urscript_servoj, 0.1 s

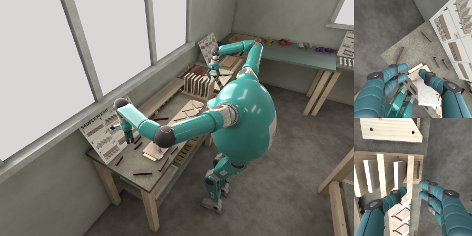R joints 64 111 -57 118 104 -77 -160, 348 -443 221, 0 -1 -100, -99 -11 0, 24, tips 0 -21 145, 12 20 146, -12 20 147. L joints 77 91 -59 88 -81 92 -20, 466 474 252, -1 1 -100, 80 -59 -1, 22, tips 0 20 145, 12 -19 146, -12 -19 146. Torso joints 463. Base. Camera -166 988 1064, 40 -65 -65, -86 -52 -1
servoj([1.1110, 1.9395, -0.9890, 2.0612, 1.8232, -1.3355, -2.7941]) # right
rq_move(207) # right
set_thumb([0.000, -0.021, 0.145]) # right
set_index([0.012, 0.020, 0.146]) # right
set_middle([-0.012, 0.020, 0.147]) # right
servoj([1.3496, 1.5891, -1.0239, 1.5333, -1.4183, 1.6133, -0.3449]) # left
rq_move(211) # left
set_thumb([0.000, 0.020, 0.145]) # left
set_index([0.012, -0.019, 0.146]) # left
set_middle([-0.012, -0.019, 0.146]) # left
set_torso([0.463])
set_base([0.000, 0.000, 0.0000])

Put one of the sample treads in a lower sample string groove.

servoj([1.0907, 1.9372, -1.0021, 1.9808, 1.8265, -1.3160, -2.8051]) # right
set_index([0.012, 0.019, 0.146]) # right
set_middle([-0.012, 0.019, 0.146]) # right
servoj([1.3492, 1.5903, -1.0237, 1.5344, -1.4179, 1.6129, -0.3450]) # left
rq_move(210) # left
